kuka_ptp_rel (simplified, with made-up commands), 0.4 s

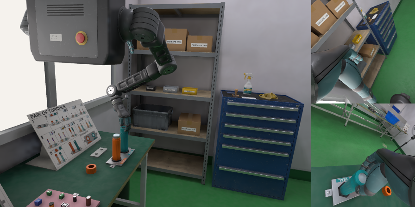R joints 66 10 -117 90 87 -90 -143, 289 -66 155, 0 -1 -100, -64 -77 0, 40, tips 15 17 124, 24 72 125, 6 73 125, -10 40 63. L joints 62 -5 -6 73 19 -101 -18, 680 99 589, 0 1 -100, -82 58 0, 96, tips 15 12 123, 21 -106 124, 4 -106 125, -13 -107 122. Torso joints 554. Base. Camera -742 -505 563, 94 24 -22, 26 -97 4

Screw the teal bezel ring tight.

R: PTP_REL {A1 -4.16, A2 11.29, A3 8.33, A4 0.75, A5 9.57, A6 12.92, A7 25.78}
R: GRIP(25.0)
R: SET_thumb({thumb_x 0.0, thumb_y 1.2, thumb_z -0.1})
R: SET_index({index_x -0.1, index_y -2.0, index_z -1.0})
R: SET_middle({middle_x -0.1, middle_y -1.9, middle_z -0.8})
R: SET_ring({ring_x 0.0, ring_y 1.1, ring_z -4.4})
